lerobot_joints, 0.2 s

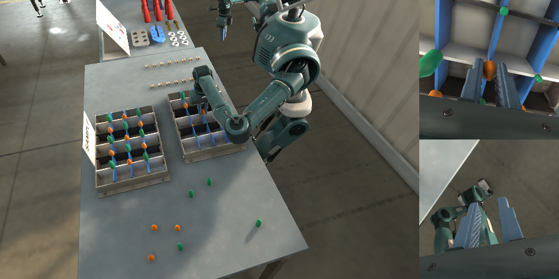R joints 117 97 -105 138 -83 101 64, 268 -358 171, 0 0 -100, -38 -93 0, 24. L joints 66 41 -73 116 -105 98 -5, 396 145 74, 0 -1 -100, 97 25 0, 16. Torso joints 411. Base. Camera 398 1015 898, -3 -65 -76, -100 4 0
{"right_j1.pos": 117.2, "right_j2.pos": 97.3, "right_j3.pos": -104.9, "right_j4.pos": 137.8, "right_j5.pos": -83.0, "right_j6.pos": 100.6, "right_j7.pos": 63.8, "right_grip.pos": 21, "left_j1.pos": 66.4, "left_j2.pos": 41.4, "left_j3.pos": -72.7, "left_j4.pos": 115.6, "left_j5.pos": -105.4, "left_j6.pos": 98.0, "left_j7.pos": -5.3, "left_grip.pos": 15, "t1.pos": 410.7, "forward.pos": 0.0, "left.pos": 0.0, "turn_left.pos": 0.0}

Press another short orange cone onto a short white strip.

{"right_j1.pos": 117.2, "right_j2.pos": 97.3, "right_j3.pos": -105.0, "right_j4.pos": 137.8, "right_j5.pos": -83.1, "right_j6.pos": 100.6, "right_j7.pos": 63.8, "right_grip.pos": 21, "left_j1.pos": 66.5, "left_j2.pos": 41.5, "left_j3.pos": -72.7, "left_j4.pos": 115.6, "left_j5.pos": -105.3, "left_j6.pos": 98.1, "left_j7.pos": -5.3, "left_grip.pos": 24, "t1.pos": 410.8, "forward.pos": 0.0, "left.pos": 0.1, "turn_left.pos": 0.0}
